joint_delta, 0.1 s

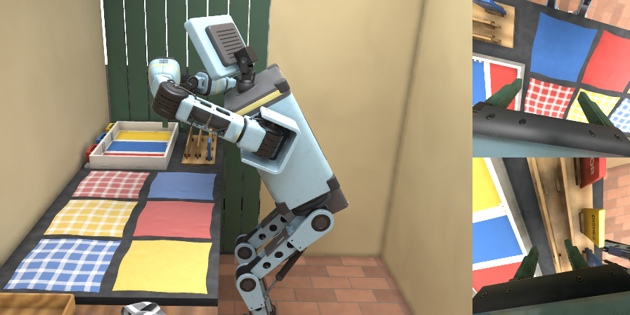R joints 102 85 -62 125 94 -99 -51, 381 -409 929, 0 0 -100, -100 -1 0, 51. L joints 143 8 -84 91 -68 98 -94, 431 -30 1066, 0 0 -100, 0 100 0, 110. Torso joints 360. Base. Camera 201 1653 1569, -2 -93 -36, -100 1 3

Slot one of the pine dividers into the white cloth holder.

R485505491501488518500492
